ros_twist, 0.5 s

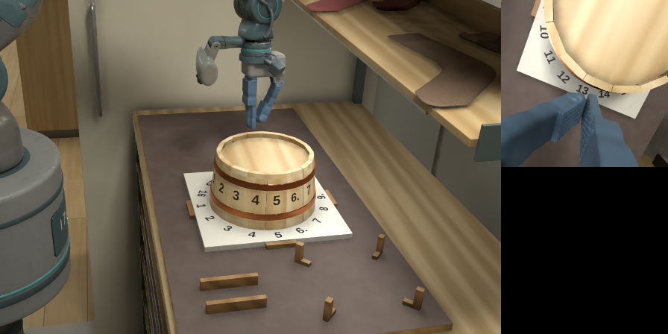R 565 142 153, 0 -11 -99, -98 -19 2, 2. Base. Camera 332 -1103 701, 16 87 -46, 99 -16 5

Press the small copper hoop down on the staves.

twist: {linear: {x: 0.007, y: -0.016, z: -0.029}, angular: {x: 0.00, y: 0.00, z: 0.00}}
gripper: {position: 0.006}
cmd_vel: {linear: {x: 0.000, y: 0.000}, angular: {z: 0.000}}
